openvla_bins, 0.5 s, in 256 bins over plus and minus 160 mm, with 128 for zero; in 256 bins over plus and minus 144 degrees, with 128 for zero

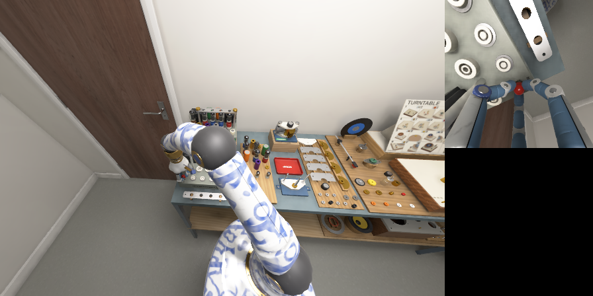R -203 147 773, 0 67 75, -90 33 -29, 13, tips 0 -14 146, 13 7 146, -13 8 146. Base. Head 3 48. Camera 1613, 0 -67 -74

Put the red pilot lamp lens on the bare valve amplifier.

128 131 131 128 128 128 1 128 128 128 128 128 128 128 128 128 128 128 128 128 128
